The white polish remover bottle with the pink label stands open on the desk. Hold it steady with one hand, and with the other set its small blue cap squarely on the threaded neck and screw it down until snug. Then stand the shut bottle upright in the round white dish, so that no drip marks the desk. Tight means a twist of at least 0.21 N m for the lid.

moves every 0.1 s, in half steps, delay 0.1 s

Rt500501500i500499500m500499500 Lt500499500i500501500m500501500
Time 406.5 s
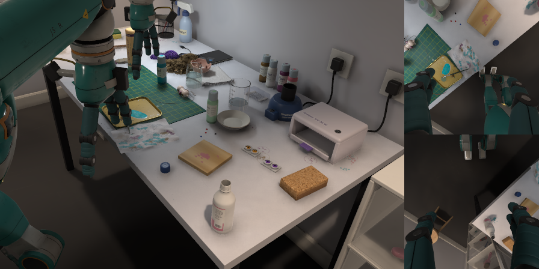C535 R464588369500600500513500599126t500425646i512574647m488574647e437542300 L467592462499600500486500401126t500575645i512426647m488426647e427547524

R505502497504504501500t500509500i500491500m500491500 L500504500500494500500t500491500i500509500m500509500
R513508492509510505500t500512500i500488500m500488500 L501510498500486500500t500488500i500512500m500512500
R524514485516518509500t500511500i500489500m500489500 L501518496500476500500t500489500i500511500m500511500
R535520478523526512500t500508499i500490499m500490499 L504524493500466500500t500492500i500511500m500511500
R545528473531534514500t500507500i500489500m500489500 L506530489500456500500t500493500i500511500m500511500
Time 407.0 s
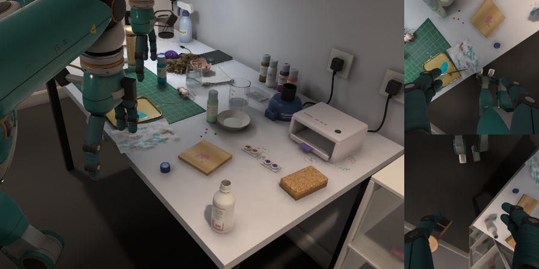C535 R468590367495600509523493597107t500437646i512561647m488561647e436545298 L467595462499600500499500400107t500563646i512438647m488438647e427547524

R552536469536542518500t500506500i500491500m500491500 L508536484500446500500t500494500i500511500m500511500
R557542468540548520500t500506500i500495500m500495500 L509540478500438500500t500494500i500511500m500511500
R559548469544550521500t500503500i500500499m500500499 L513542473500430500500t500494500i500511500m500511500
R560554471545550523500t500504501i500494500m500494500e475556460 L515542467500426500500t500493500i500511500m500511500
R559558475545552523500t500500499i500499500m500499500 L518542466500424500500t500492500i500504500m500504500e533500477
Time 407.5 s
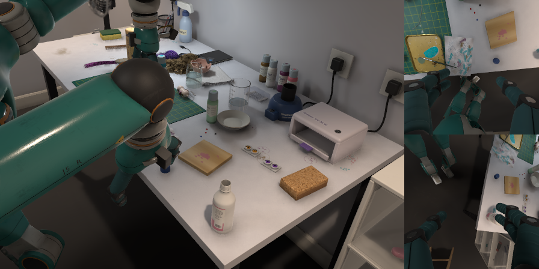C535 R482600360490588547563469572090t500445646i512552646m488552646e432559286 L470605456499600500553501415082t500554646i512455647m488455647e432549521

R555562480546552521500t500501499i500498500m500498500 L518540466501424498500t500491500i500505500m500505500e533500475
R551566485546552521500t500512500i500492500m500492500 L516538463499424497500t500491500i500504500m500504500
R546568494546552521500t500502500i500501500m500501500 L516540463498422499500t500496500i500500499m500500499
R544572502545552523500 L518538464500422500500t500495499i500507499m500507499
R539572509545550523500 L518538464500424500500i500501500m500501500
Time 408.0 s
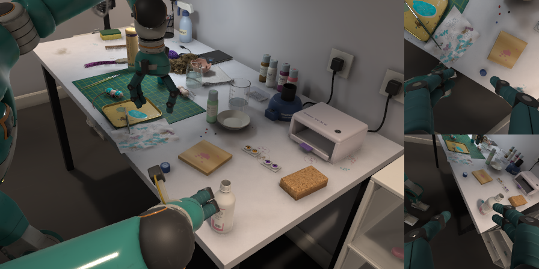C535 R497617357505559581593467518078t500452646i512547647m488547647e426576279 L474616446499600500595501470066t500543646i512460647m488460647e442551514

R534572518544550521500e474596496 L516538463498424499500t500493499i500506500m500506500
R530564525540548520500e470604503 L516540465498424499500t500484498i500511499m500511499e531508470
R524554529536542518500e470602513 L516540465500424500500t500499500i500499500m500499500e530508468
R520540530531536514500e475582517 L515538467500426500500e530512468
R515530530526530511500e482564517 L513540473500430500500t500508501e526514473
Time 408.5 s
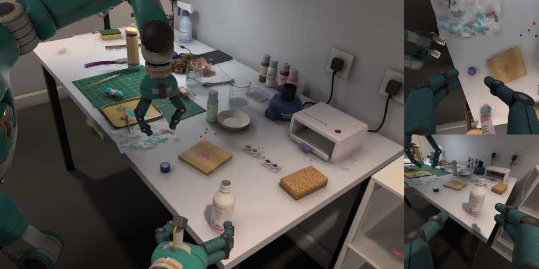C535 R506633363534530589594489468085t500448645i512550647m488550647e419601279 L479627437499600500592500539048t500533645i512468646m488468646e451554506

R512518527518522508500e488548517 L511536478499438497500
R510510520513514506500e491536514 L508532482499446497500
R506504513508508503500 L505530485500456500500i500499500m500499500
R500504506504504501500 L505526491500464500500
R499498502 L504518495498472499500
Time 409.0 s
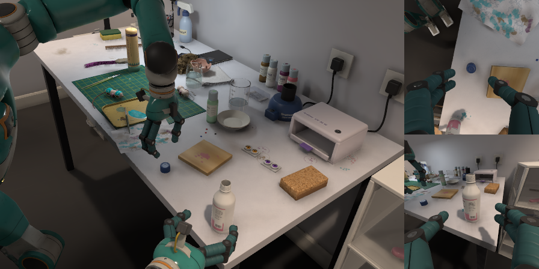C535 R509636368546521586588500453085t500448645i512550647m488550647e416613283 L481636431500600500562500579059t500539645i512463646m488463646e456558499

L501514498500480500500
L500508500500488500500
hold
hold
R501500503t500501500i500499500m500499500 L497502501t500499500i500501500m500501500
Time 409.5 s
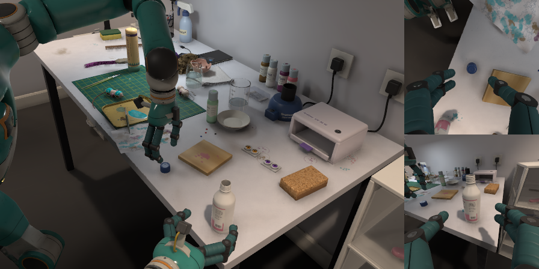C535 R509636368546521586588500453085t500448645i512550647m488550647e416613283 L481638431500600500550500586060t500539645i512462646m488462646e457559499

R511502518t500505500i500495500m500495500 L497518501t500495500i500505500m500505500
R521506539 L499534504
R526508549i500495500m500495500 L501544504t500495500i500505500m500505500
R526510549t500502500i500495500m500495500 L499546502t500499500i500501500m500501500
R523508544t500502500i500495500m500495500 L500540500t500493498i500505499m500505499
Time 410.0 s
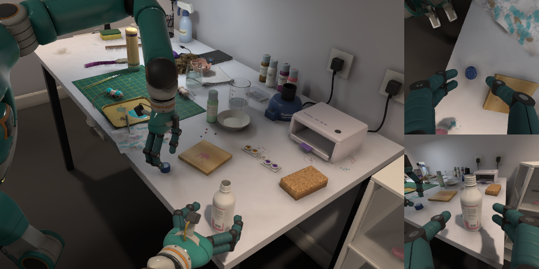C535 R513638376546521586588500453075t500453645i512545647m488545647e421615288 L481646432500600500551500586050t500534645i512467646m488467646e458562499

R518508535t500502500 L500532500t500497500i500503500m500503500
R513506525t500503500 L499522502t500492498i500506499m500506499
R510504516t500504500 L498514499t500501501i500501501m500501501
Rt500504500i500497500m500497500 L500506500t500501501
R501500503t500502500i500499500m500499500
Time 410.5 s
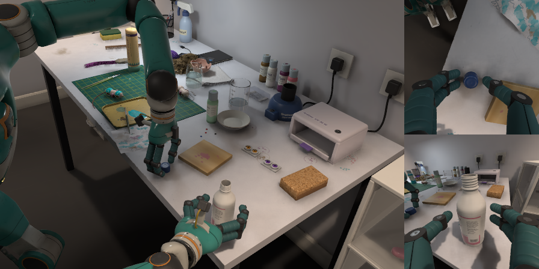C535 R517639384546521587588500453067t500457645i512541647m488541647e426616295 L481652432500600500551500586041t500529645i512471646m488471646e459566498

Li500499500m500499500
Ri500501500m500501500 L500502500
Li500499500
hold
Rt500508500i500491500m500491500 Lt500491500i500508500m500508500
Rt500512500i500488500m500488500 Lt500488500i500512500m500512500
Rt500512500i500488500m500488500 Lt500487500m500512500
Rt500505500i500497500m500497500 Lt500497500i500501500m500502500
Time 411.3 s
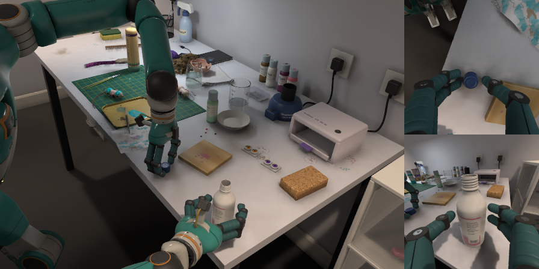C535 R517639384546521586588500453054t500464646i512535647m488535647e426616296 L481652432500600500551500586032t500525646i512475647m488476647e459567498

Rt500503499i500498499m500497499 Lt500494498i500504499m500504499
Rt500506499i500496499m500495499 Lt500491496i500506498m500507497
Rt500508498i500493499m500493499 Lt500490497i500508498
Rt500508498i500494499m500493499 Lm500508497
Rt500510498i500493499m500491499 L500498500m500508498
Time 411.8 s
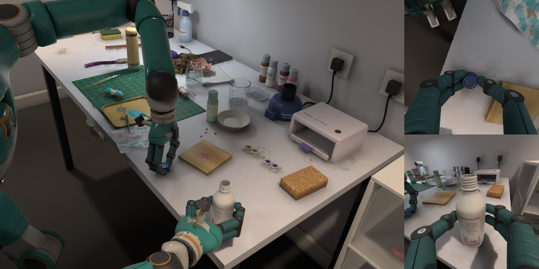C535 R517639384546521586588500453042t500470645i512528646m488530646e426616296 L481653432500600500551500586019t500518645i512482646m488481646e459567498

L500494500t500492497
Ri500493499m500491498 L500486500500498500500e498486499
L501476498500494500500
L503464497500488500500
L504452495500484500500
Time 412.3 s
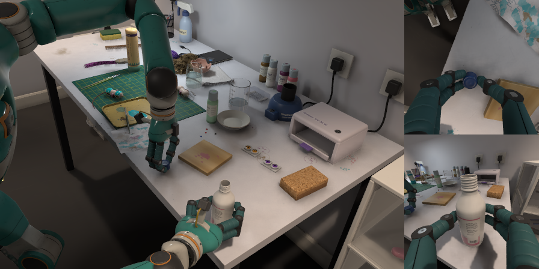C535 R517639384546521586588500453041t500470645i512528646m488529647e426616296 L481649432500600500549500587019t500517645i512482646m488481646e459564498

L508434490500480500500
L515420482500474500500
L524414472500470500500
Re501500498 L532414460499470502500e512460464
L540416448499470502500
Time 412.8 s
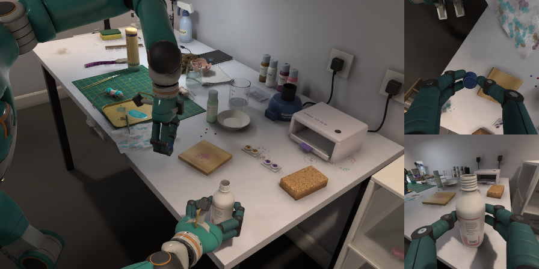C535 R517639384546521586588500453041t500470645i512528646m488529647e426616296 L484631428501600500530500596019t500517645i512482646m488481646e458557496

L545424439500470500500
L552434433500470500500
L557446430500470500500
L561456425500470500500
L562464421501470498500
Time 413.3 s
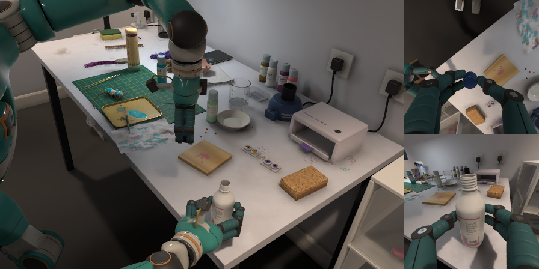C535 R517639384546521586588500453041t500470645i512528646m488529647e426616296 L497612411499600500502500600019t500517645i512482646m488481646e464549478

L559476423501472498500
L558486427499474497500
L551496437498476499500
L542500449500480500500
L532504462501486498500
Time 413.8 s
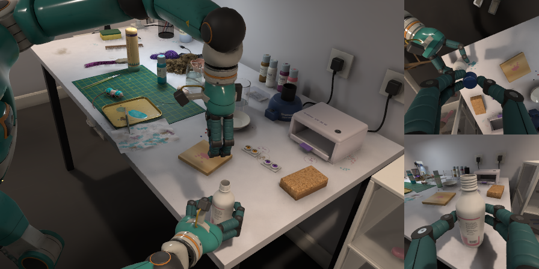C535 R517639384546521586588500453041t500470645i512528646m488529647e426616296 L512606391499600500476500597019t500517645i512482646m488481646e467550451

L521504473499490497500
L513504485499494497500
L506502494
hold
hold
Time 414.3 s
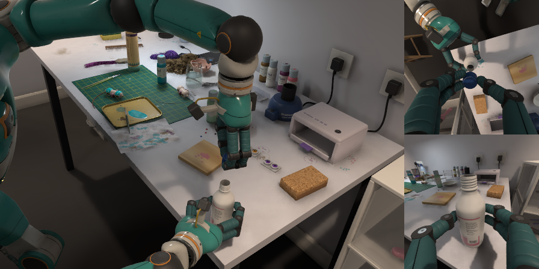C535 R517639384546521586588500453041t500470645i512528646m488529647e426616296 L518607385500600500468500595019t500517645i512482646m488481646e466553439

hold
L498524499
L496546499
L498554499
L498548499
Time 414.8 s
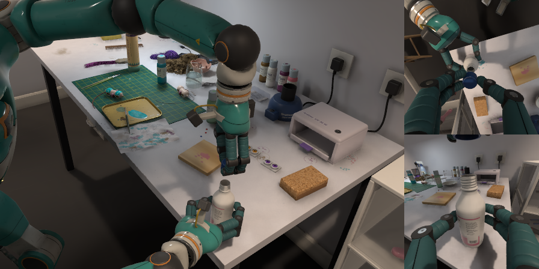C535 R517639384546521586588500453041t500470645i512528646m488529647e426616296 L517612385500600500469500595019t500517645i512482646m488481646e467555440

L498538499
L500528500
L502520501
L500516500
L500508500
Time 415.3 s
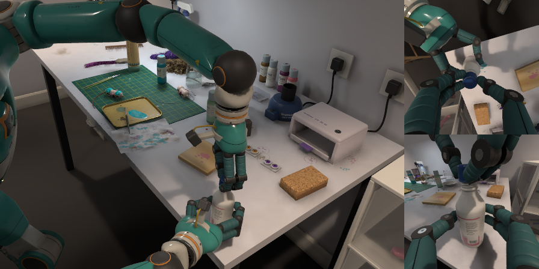C535 R517639384546521586588500453041t500470645i512528646m488529647e426616296 L517622385500600500469500595019t500517645i512482646m488481646e468560441

hold
L500502500
hold
Rt500513497i500491498m500490498 L500502500500502500500t500490496i500508497m500510497
Rt500521493i500484495m500483495 L502502501500512500500t500482492i500514495m500516494
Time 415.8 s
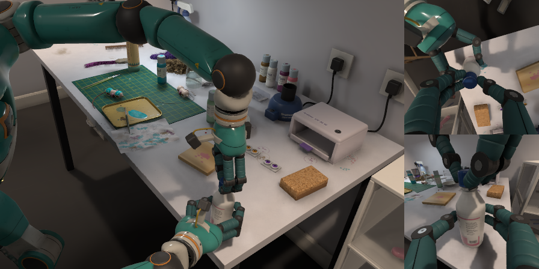C535 R517639384546521586588500453041t500470645i512528646m488529647e426616296 L517623385500600500469500595019t500517645i512482646m488481646e468560441

Rt500528489i500479493m500478493 L502502501500526500500t500477489i500518493m500520492
L502502501500550500500
Ri500479493m500477493 L502502501502574501500t500477489m500520492
Rt500527490 L502502501502596501500t500478490i500516494m500519493
R501500498 L503502499500610500500
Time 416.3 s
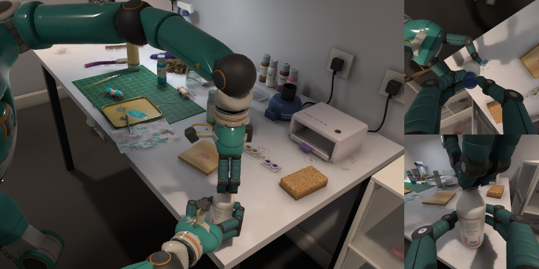C535 R517639384546521586588500453039t500472645i512527646m488528646e426616296 L517623385500600500504500600017t500516645i512483645m488482646e468561441

L503502499501616498500
L501502498501618498500
L501502498502620501500
L501502498502618501500
L501502498501618498500
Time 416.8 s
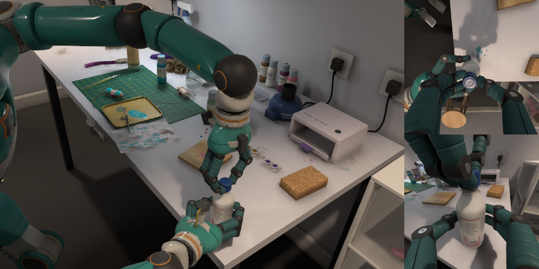C535 R517639384546521586588500453038t500472645i512527646m488528646e426616296 L518623384500600500589500546017t500516645i512483645m488482646e468563440

L499502497501618498500
L498504499500618500500
L499504497502618501500t500480490i500515494m500518493
L498504499502618501500
L498504499500618500500
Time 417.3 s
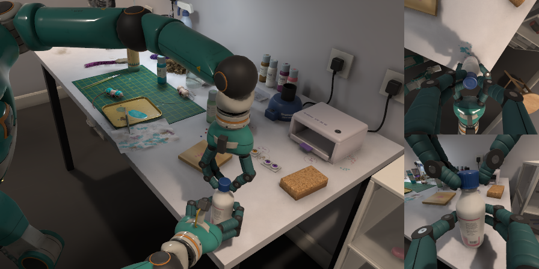C535 R517639384546521586588500453038t500472645i512526646m488528646e426616296 L518623384500600500582500442017t500517645i512484645m488482646e468564440

L498504499500618500500
L498504499501618498500t500478490m500518493
L497504501501618498500
L497504501500618500500
L497504501502618501500
